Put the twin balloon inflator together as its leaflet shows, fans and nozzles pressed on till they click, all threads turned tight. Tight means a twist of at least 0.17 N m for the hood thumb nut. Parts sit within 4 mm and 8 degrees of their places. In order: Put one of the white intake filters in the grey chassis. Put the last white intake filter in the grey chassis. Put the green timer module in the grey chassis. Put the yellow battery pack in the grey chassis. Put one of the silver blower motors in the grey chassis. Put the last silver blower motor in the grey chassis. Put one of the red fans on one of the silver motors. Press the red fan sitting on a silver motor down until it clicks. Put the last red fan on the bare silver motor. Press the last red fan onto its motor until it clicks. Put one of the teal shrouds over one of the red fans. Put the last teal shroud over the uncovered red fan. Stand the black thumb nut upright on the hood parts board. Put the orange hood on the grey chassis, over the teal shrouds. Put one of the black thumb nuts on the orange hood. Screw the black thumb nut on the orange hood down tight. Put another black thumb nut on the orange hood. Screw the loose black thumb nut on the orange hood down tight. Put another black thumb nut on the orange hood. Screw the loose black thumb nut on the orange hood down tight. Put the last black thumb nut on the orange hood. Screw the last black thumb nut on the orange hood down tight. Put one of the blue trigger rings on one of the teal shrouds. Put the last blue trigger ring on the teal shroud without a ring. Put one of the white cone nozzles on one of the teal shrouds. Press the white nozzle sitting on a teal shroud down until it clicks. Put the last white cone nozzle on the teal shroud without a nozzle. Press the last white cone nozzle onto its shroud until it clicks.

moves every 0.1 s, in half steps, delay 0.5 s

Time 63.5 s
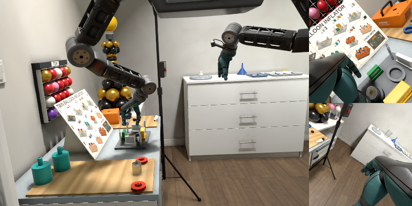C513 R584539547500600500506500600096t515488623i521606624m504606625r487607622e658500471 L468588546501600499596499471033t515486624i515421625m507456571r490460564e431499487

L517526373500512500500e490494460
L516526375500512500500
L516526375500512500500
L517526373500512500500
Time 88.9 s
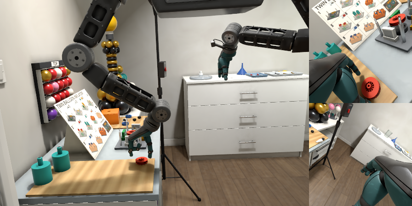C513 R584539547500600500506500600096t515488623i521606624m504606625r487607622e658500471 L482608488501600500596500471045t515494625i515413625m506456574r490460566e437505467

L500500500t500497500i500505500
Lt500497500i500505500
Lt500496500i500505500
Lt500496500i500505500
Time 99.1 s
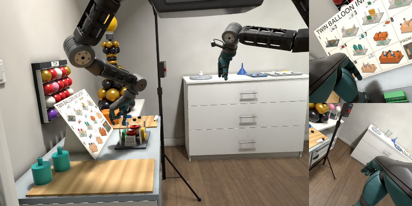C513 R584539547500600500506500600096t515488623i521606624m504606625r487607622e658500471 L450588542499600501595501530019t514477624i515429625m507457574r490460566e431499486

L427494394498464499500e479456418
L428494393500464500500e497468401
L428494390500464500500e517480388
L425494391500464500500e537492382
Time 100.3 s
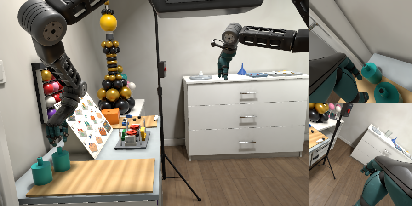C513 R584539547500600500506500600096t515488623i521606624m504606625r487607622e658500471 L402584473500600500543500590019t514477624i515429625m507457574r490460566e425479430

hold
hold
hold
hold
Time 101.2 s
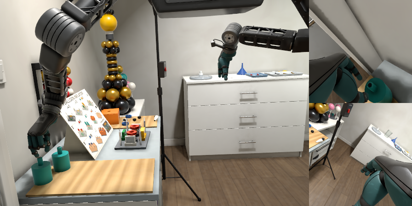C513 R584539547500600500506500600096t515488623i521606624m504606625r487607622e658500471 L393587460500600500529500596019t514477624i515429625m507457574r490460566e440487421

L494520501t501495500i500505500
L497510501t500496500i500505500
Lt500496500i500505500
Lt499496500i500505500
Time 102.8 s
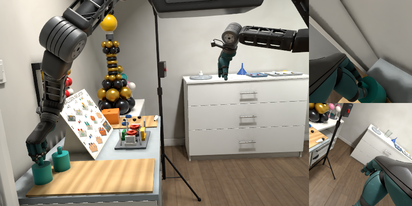C513 R584539547500600500506500600096t515488623i521606624m504606625r487607622e658500471 L390595461500600500529500596004t515467624i516441625m507457571r490460563e439491427

L513422506500502500500e534492465
L527430513500508500500m500500497r500499498e535494468
L560454529500518500500e527492472
L589476543500526500500e518492479
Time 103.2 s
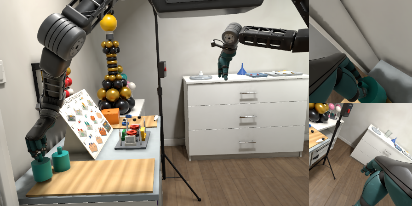C513 R584539547500600500506500600096t515488623i521606624m504606625r487607622e658500471 L390590461500600500529500596004t515467624i516440625m507456567r490459559e439490425

L603490558500536500500m500499499r500499499e508496491
L599494572500544500500e494500506
L589494587500554500500e477506521
L580494598498560499500e465512537
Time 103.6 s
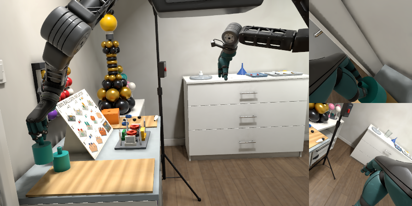C513 R584539547500600500506500600096t515488623i521606624m504606625r487607622e658500471 L394574463500600500533500594004t515467624i516440625m507456564r490458556e445487418

L576492603498562499500e459516550
L575492605499562497500e456518557
L574492604499564497500e459522564
L574492604501564498500e465524570
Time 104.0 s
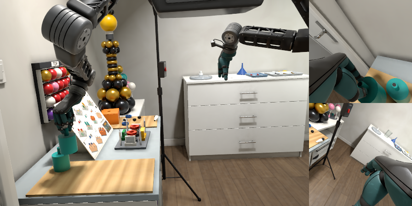C513 R584539547500600500506500600096t515488623i521606624m504606625r487607622e658500471 L415571476499600500559501581004t515467624i516440625m507455563r490457555e447486415

L575492605501562498500e472526574
L576492603500562500500e478526579
L575492602498564499500e484526580
L575492602499564497500e491524577
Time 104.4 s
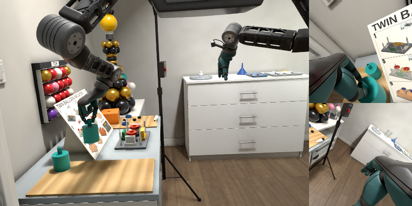C513 R584539547500600500506500600096t515488623i521606624m504606625r487607622e658500471 L432570498499600499589501546004t515467624i516440625m507455563r490457555e438489426

L573492601499562497500e497522576
L571496597499558497500e503520573
L557514579499548497500
L538534552501534498500
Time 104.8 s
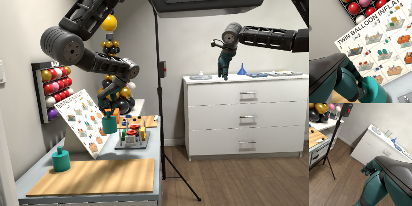C513 R584539547500600500506500600096t515488623i521606624m504606625r487607622e658500471 L448568521498600499600502501004t515467624i516440625m507455563r490457555e432495442

L520542525501516498500
L507538507
L500522500
L498508499500500500500
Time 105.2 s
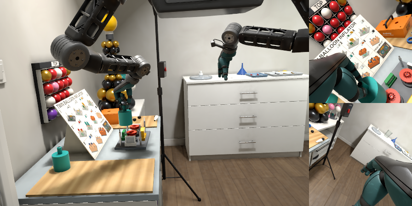C513 R584539547500600500506500600096t515488623i521606624m504606625r487607622e658500471 L463567542499600499591500458004t515467624i516440625m507455563r490457555e432500458

L498500499
hold
hold
L500504500503500499500t503483495
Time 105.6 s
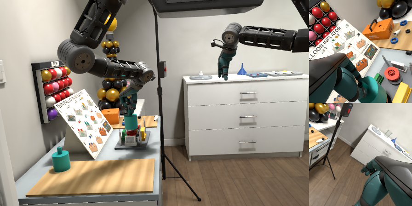C513 R584539547500600500506500600096t515488623i521606624m504606625r487607622e658500471 L467575547499600499585500448004t515467624i516440625m507455563r490457555e435503464

L503512499504500500500
L504526498
L503538499
L502544501
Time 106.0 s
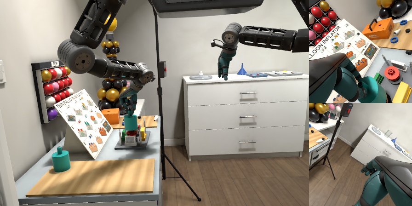C513 R584539547500600500506500600096t515488623i521606624m504606625r487607622e658500471 L467575547499600499585500448004t515467624i516440625m507455563r490457555e435503463

L500544500e510508506
L501538498e507506507
L500530500
L500526500
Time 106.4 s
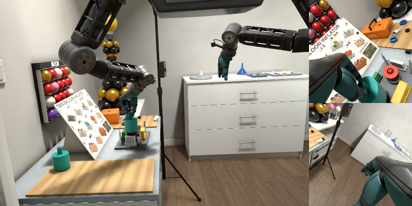C513 R584539547500600500506500600096t515488623i521606624m504606625r487607622e658500471 L468579547499600501585501448004t516467624i516440625m507455563r490457555e436504463

L500524500
L500518500
L500514500
hold
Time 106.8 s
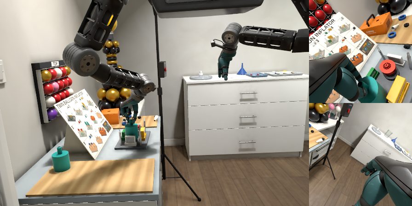C513 R584539547500600500506500600096t515488623i521606624m504606625r487607622e658500471 L468588547499600501585501448004t516467624i516440625m507455563r490457555e439506464

hold
L500502500
hold
Lt503487496i502513496
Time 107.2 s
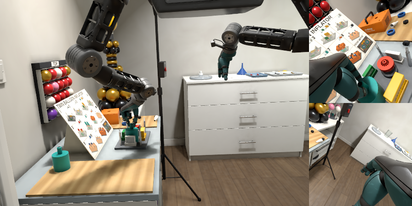C513 R584539547500600500506500600096t515488623i521606624m504606625r487607622e658500471 L468593547499600501585501448004t516467624i516440625m507455563r490457555e441507465

L500500500t501496499i501504499
L500496500t500501500i500499500
L500484500t500503500i500497500
L498468499t500500499i500500499
L489452491500496500500t500501500i500499500
L478448479500490500500t500508500i499492500m500500502r500501502
L455462455500480500500i499491500r500501505e467470467
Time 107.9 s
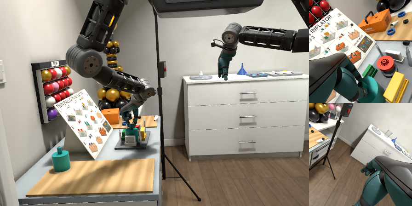C513 R584539547500600500506500600096t515488623i521606624m504606625r487607622e658500471 L468593547499600501585501448005t515468624i516440626m507455563r490457555e441508465

L433482434500470500500m500501507r500501505e464464456
L417496421500464500500m499500506r500501505e465462447
L415502417500460500500m499500506r500501505e470460443
L414502415500460500500m500500502r500501505
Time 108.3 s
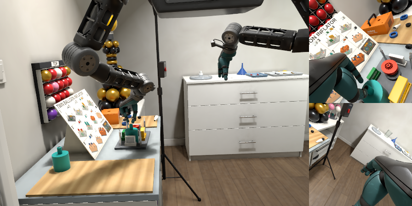C513 R584539547500600500506500600096t515488623i521606624m504606625r487607622e658500471 L466585545499600501586501450008t515470624i516438625m507455563r490457555e438506463

L414502415500460500500m500500502
L413504414500460500500m500500502
L412502415500460500500
L412502415498462499500m500500502e487454454
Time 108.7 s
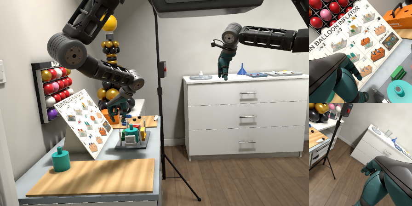C513 R584539547500600500506500600096t515488623i521606624m504606625r487607622e658500471 L452582531499600501595501470019t515477624i515429625m506456570r490459561e431499454

L414502415498462499500e489456458
L414502415499460502500e496462457
L416504416499460502500e504468460
L420508421500464500500e507476467
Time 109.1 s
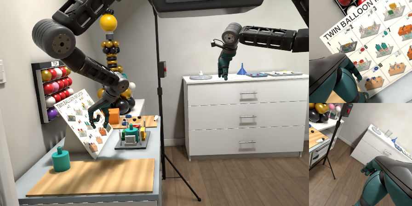C513 R584539547500600500506500600096t515488623i521606624m504606625r487607622e658500471 L433582513500600501600500500020t515477624i515429625m506456572r490460566e426489442

L430512432500470500500e509484475
L454518454500478500500
L476518478500488500500
L493512493
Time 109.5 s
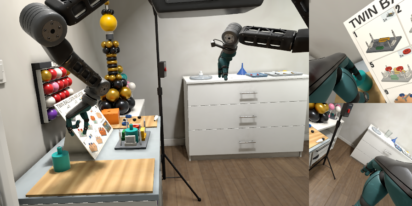C513 R584539547500600500506500600096t515488623i521606624m504606625r487607622e658500471 L414583495500600501596500529020t515477624i515429625m506456574r490460566e425480432

hold
L500502500
hold
hold
